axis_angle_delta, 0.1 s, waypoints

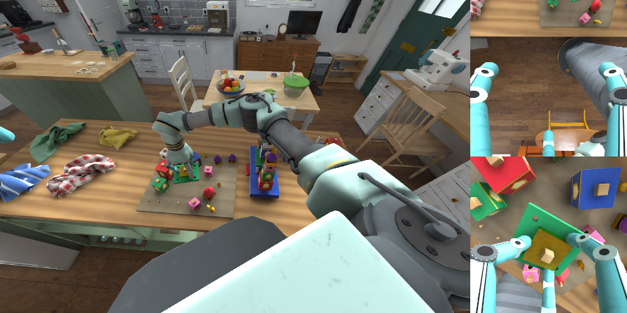R 543 -16 117, 0 0 -100, -26 -97 0, 58, tips 0 -36 147, 33 18 150, -32 19 151. L 371 261 532, 0 0 -100, 0 -100 0, 142, tips 0 82 147, 71 -41 147, -71 -41 147. Base. Head -26 49. Camera 97 -32 669, 58 -28 -76, -44 -90 0

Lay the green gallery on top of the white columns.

right position: -0.6 -3.7 7.7; rotation: -0.78 0.50 0.37 0.4; gripper: 4.3; thumb: 0.0 0.6 -0.2; index: -1.3 -0.5 -0.3; middle: 1.3 -0.5 -0.3
left position: 0.0 0.0 0.0; rotation: 0.56 -0.83 0.03 0.1
base: 0.0 0.0 0.0
head: 1.1 -0.1
